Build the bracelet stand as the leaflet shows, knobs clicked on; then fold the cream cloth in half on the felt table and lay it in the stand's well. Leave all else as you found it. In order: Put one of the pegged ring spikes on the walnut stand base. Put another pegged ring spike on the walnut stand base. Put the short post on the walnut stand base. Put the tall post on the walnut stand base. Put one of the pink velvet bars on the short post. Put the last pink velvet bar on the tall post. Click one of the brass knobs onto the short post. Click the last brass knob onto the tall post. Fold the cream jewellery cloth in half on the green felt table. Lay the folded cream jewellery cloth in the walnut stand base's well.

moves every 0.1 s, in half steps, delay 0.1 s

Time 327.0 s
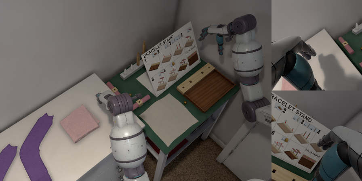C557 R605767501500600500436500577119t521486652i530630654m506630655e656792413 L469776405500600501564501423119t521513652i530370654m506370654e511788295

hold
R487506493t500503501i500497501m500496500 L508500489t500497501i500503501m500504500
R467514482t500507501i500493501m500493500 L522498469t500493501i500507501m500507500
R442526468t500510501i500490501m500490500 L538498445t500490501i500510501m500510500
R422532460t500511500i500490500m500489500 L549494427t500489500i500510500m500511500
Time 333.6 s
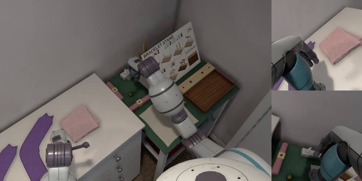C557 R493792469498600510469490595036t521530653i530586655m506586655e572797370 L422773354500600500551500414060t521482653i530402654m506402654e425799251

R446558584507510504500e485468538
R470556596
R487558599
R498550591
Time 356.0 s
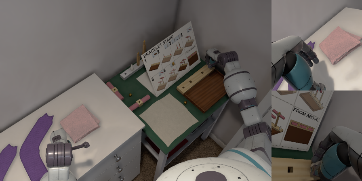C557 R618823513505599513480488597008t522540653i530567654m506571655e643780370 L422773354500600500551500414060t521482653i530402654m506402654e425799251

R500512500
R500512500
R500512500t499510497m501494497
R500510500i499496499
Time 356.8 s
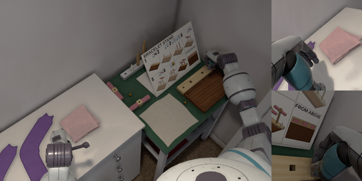C557 R618826513505599513480488597008t521541652i529567654m506571654e642781370 L422773354500600500551500414060t521482653i530402654m506402654e425799251

Rt500505499i500498500m501497499
Rt501500500i501500500m501500500
Rt500499500i500501500m500501500
Rt500499500
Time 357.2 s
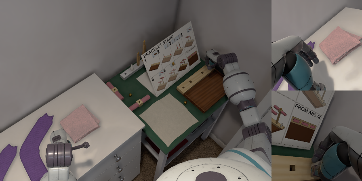C557 R618826513505599513480488597010t522540653i530567654m506572655e642781370 L422773354500600500551500414060t521482653i530402654m506402654e425799251

Rt500499500i499501500m500501500
R500502500t500499500i500502500
Rt500495500i500506500m501505500
Rt500490500i500516500m500511499
Rt500489501i500519500m500515499
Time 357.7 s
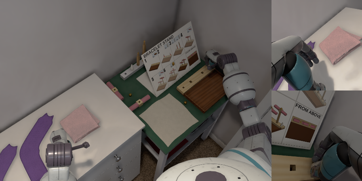C557 R618827513505599513480488597015t521537653i529570654m506575655e642781370 L422773354500600500551500414060t521482653i530402654m506402654e425799251

Rt500493500i500512500m500509499
Rt500498500m500503500
Rt500501500 L500500500
R500486500t500502500
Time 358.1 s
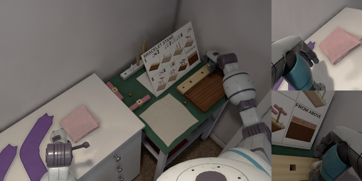C557 R618827513505599513480488597039t521528653i529587654m506588654e642781370 L422773354500600500551500414060t521482653i530402654m506402654e425799251

R500460500m500499500
R497430497
R490408490
R470412473500500500500
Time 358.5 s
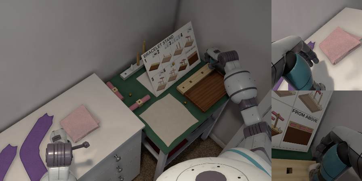C557 R618819513505599514480488597037t521529653i529587654m506586654e644779370 L422773354500600500551500414060t521482653i530402654m506402654e425799251

R443432455500502500500
R420460438499504501500
R410478431497504500500
R406488430499504499500
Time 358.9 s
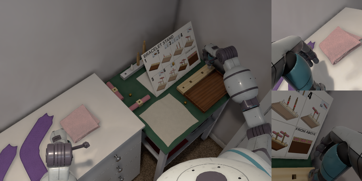C557 R608805505505599514481487597036t521530653i529587654m506586654e646780367 L422773354500600500551500414060t521482653i530402654m506402654e425799251

R402494431
R400498433497504500500
R399500437497504500500
R398504439497504500500
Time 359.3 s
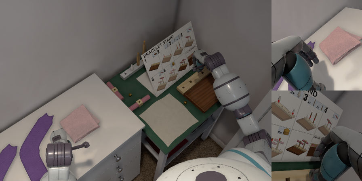C557 R587803489506599513484488598036t521530653i529587654m506586654e641788362 L422773354500600500551500414060t521482653i530402654m506402654e425799251

R398508439497504500500
R399508440497504500500
R398508441497504500500
R396506443499504499500
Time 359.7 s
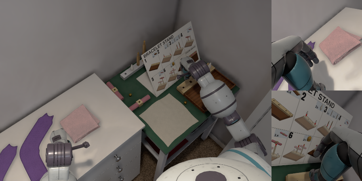C557 R566804476507599512487489598036t521530653i529587654m506586654e631795359 L422773354500600500551500414060t521482653i530402654m506402654e425799251

R396506443499504499500
R398508441499504499500
R398508441497504500500
R396506446499504501500
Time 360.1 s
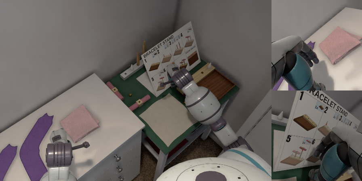C557 R546806464508599512490489599036t521530653i529587654m506586654e618801358 L422773354500600500551500414060t521482653i530402654m506402654e425799251

R394506451500504500500
R391508460499504499500
R387504475499504499500e411506516
R385502497499504499500e405496528
